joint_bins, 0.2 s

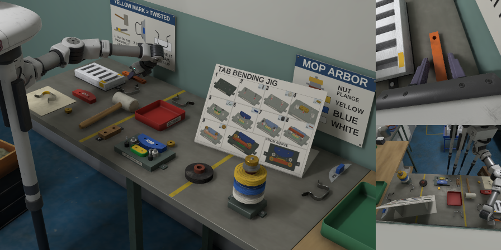R joints -5 90 104 53 121 100 -118, 922 -90 818, 24 67 -71, 94 -33 1, 42. Torso joints 569. Base. Camera -881 -1200 1816, 78 36 -52, 43 -90 2

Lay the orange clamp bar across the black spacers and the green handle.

128 128 128 128 128 128 128 4 128 128 128 128
